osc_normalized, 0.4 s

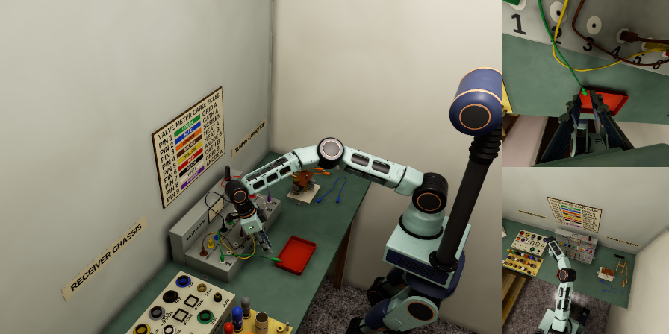R 484 303 100, -31 -23 -92, 59 -81 0, 23. Base. Camera -104 1265 1226, 47 -68 -56, -83 -56 0

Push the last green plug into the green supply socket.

[-0.069, -0.042, -0.070, 0.022, -0.012, 0.022, 0.67, 0.000, 0.000, 0.000]
